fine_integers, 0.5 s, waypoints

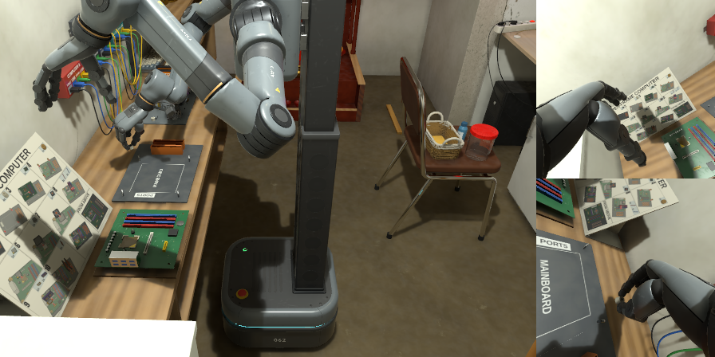R 489 21 97, 21 -16 -97, 77 64 6, 1, tips 16 33 123, 24 57 125, 6 44 68, -13 41 61. L 407 448 473, 0 0 -100, -100 0 0, 96, tips 17 13 122, 29 -106 123, 6 -107 125, -18 -107 121. Base. Camera 34 1249 872, 1 -80 -60, -100 0 0
48860,2140,9743,12323,26055,-791,130,1604,3292,12323,2441,5737,12497,560,4407,6796,-1329,4088,6057,40750,44842,47285,-22211,22210,6,9600,1688,1272,12193,2907,-10605,12346,560,-10697,12457,-1799,-10699,12101,0,0,0

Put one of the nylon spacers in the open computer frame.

48622,14276,9559,8866,27377,-251,6,1854,3937,12233,2443,5155,12301,560,4407,6784,-1315,4043,6078,40751,44876,47303,-22214,22215,-5,9600,1688,1272,12193,2907,-10605,12346,560,-10697,12457,-1799,-10699,12101,-1,0,-13
